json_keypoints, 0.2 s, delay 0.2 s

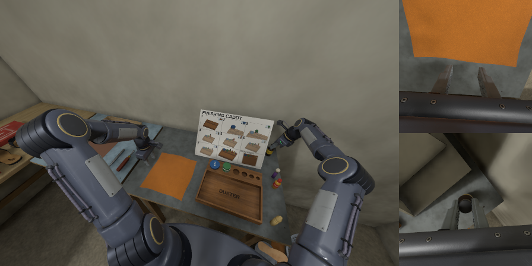R 703 -272 90, 19 29 -94, 83 -56 0, 21. L 404 414 82, 0 0 -100, -100 1 0, 43. Base. Camera 53 23 723, 70 20 -69, 27 -96 0
{"right": {"points": [680.1, -306.8, 202.6, 686.0, -260.8, 90.1, 719.8, -283.3, 90.0]}, "left": {"points": [405.0, 413.7, 201.9, 372.8, 414.0, 82.0, 436.2, 413.4, 81.8]}, "base": [0.0, 0.0, 0.000]}

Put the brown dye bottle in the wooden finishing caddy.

{"right": {"points": [667.2, -304.6, 237.5, 675.8, -260.4, 124.9, 704.6, -279.7, 124.9]}, "left": {"points": [405.3, 413.6, 201.8, 373.2, 413.8, 81.9, 436.5, 413.2, 81.7]}, "base": [-0.2, 0.2, 0.000]}
